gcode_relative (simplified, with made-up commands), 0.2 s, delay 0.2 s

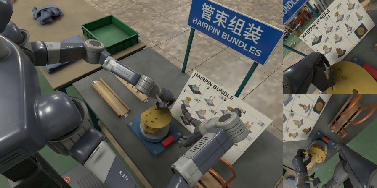R 453 -311 303, -1 95 -30, -7 -30 -95, 96, tips 15 -36 106, 21 130 107, 4 131 108, -12 130 105, -30 124 85. L 542 -149 154, -1 0 -100, -98 20 1, 9, tips 17 -30 106, 17 -65 108, 6 -44 74, -10 -41 66, -22 -39 59. Base. Camera 71 -527 942, 42 50 -76, 77 -63 1

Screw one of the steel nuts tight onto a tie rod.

T2 G91 G1 X-0.7 Y0.6 Z0.0 A0.1 B0.0 C14.1 S9.2
